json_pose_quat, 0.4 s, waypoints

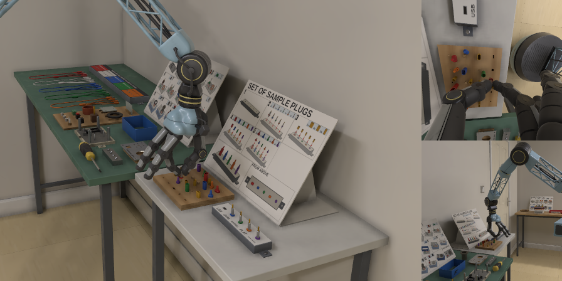R 666 91 85, -12 -3 -99, -97 -21 12, 0, tips 0 -11 174, 30 106 171, 0 9 177, -30 106 171. Camera 367 -1213 676, 26 90 -36, 96 -27 3
{"arm": {"position": [0.666, 0.091, 0.085], "rotation": [0.049, 0.776, -0.628, -0.036], "gripper": 0.000, "thumb": [0.000, -0.011, 0.174], "index": [0.030, 0.106, 0.171], "middle": [0.000, 0.009, 0.177], "ring": [-0.030, 0.106, 0.171]}}

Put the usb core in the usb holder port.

{"arm": {"position": [0.725, 0.001, 0.089], "rotation": [0.055, 0.774, -0.629, -0.042], "thumb": [0.000, 0.023, 0.152], "index": [0.030, 0.102, 0.173], "middle": [0.000, -0.043, 0.135], "ring": [-0.030, 0.098, 0.175]}}
